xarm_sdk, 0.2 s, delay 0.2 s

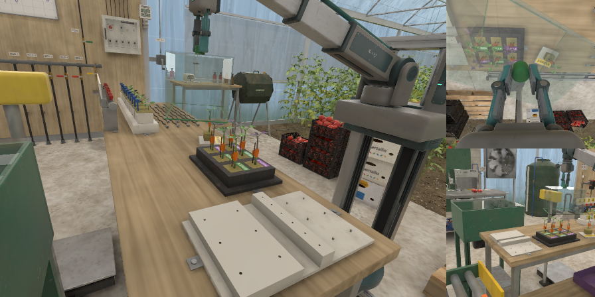R 824 -114 1213, 2 -1 -100, 6 -100 1, 27. Camera 1099 543 1174, -46 -81 -35, -88 47 7
arm.set_servo_cartesian([824.2, -113.9, 1212.5, 179.4, -0.8, 3.7])
arm.set_gripper_position(237)

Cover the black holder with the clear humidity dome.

arm.set_servo_cartesian([762.1, -25.2, 1213.5, 179.8, -0.6, 24.0])
arm.set_gripper_position(168)
